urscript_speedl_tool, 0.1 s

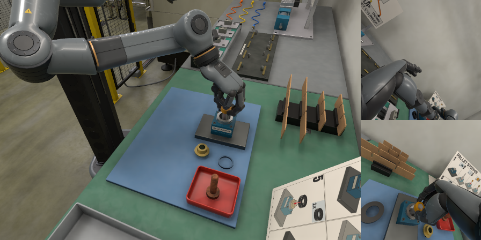R 114 403 474, 0 100 0, 77 0 -64, 20, tips 15 29 123, 25 66 125, 6 65 125, -14 43 57. L 83 224 1069, -6 -16 -98, -100 0 6, 96, tips 17 13 122, 29 -106 123, 6 -107 125, -18 -107 121. Base. Camera 1379, -2 69 72, 100 3 0

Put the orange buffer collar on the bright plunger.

speedl(in_tool([0.001, 0.000, 0.018, 0.00, 0.00, 0.00]), a=5) # right
rq_move(241) # right
set_thumb([0.000, 0.000, 0.000]) # right
set_index([0.000, 0.000, 0.000]) # right
set_middle([0.000, 0.000, 0.000]) # right
set_ring([0.000, 0.000, 0.000]) # right
speedl(in_tool([0.000, 0.000, 0.000, 0.00, 0.00, 0.00]), a=5) # left
rq_move(0) # left
set_thumb([0.000, 0.000, 0.000]) # left
set_index([0.000, 0.000, 0.000]) # left
set_middle([0.000, 0.000, 0.000]) # left
set_ring([0.000, 0.000, 0.000]) # left
set_base([0.000, 0.000, 0.00])
